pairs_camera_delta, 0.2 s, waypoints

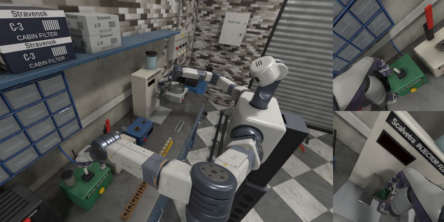R -37 -171 1267, -11 80 59, -90 -32 28, 27, tips 15 18 124, 15 76 125, 6 44 68, -10 41 60, -22 40 54. L -295 222 626, -11 80 58, 90 33 -28, 51, tips 15 -14 125, 24 -80 125, 6 -80 125, -10 -40 66, -22 -39 60. Camera 848, 7 -82 -57

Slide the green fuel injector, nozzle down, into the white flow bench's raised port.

R: position x=+0 y=-6 z=-4 grip=+3 thumb thumb_x=+0 thumb_y=-3 thumb_z=+0 index index_x=+0 index_y=+2 index_z=+0 middle middle_x=+0 middle_y=+0 middle_z=+5 ring ring_x=+0 ring_y=-1 ring_z=+3 little little_x=+1 little_y=+0 little_z=+5 | L: grip=-1 thumb thumb_x=+0 thumb_y=+0 thumb_z=+0 index index_x=+0 index_y=+0 index_z=+0 middle middle_x=+0 middle_y=+0 middle_z=+0 ring ring_x=+0 ring_y=+0 ring_z=+0 little little_x=+0 little_y=+0 little_z=+0
